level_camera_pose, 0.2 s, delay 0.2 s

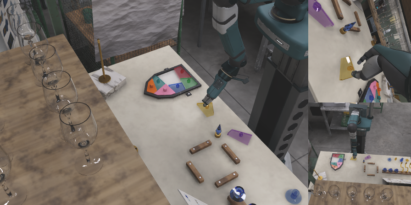R 231 1095 1035, -25 95 20, -63 0 -77, 16, tips 16 25 124, 15 69 126, 6 43 74. Camera 1151, -1 73 69, 100 1 0
R558774509475595520437500423016t500500500i500500500m500500500

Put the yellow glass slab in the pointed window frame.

R558779509455586522456500410017m500500499
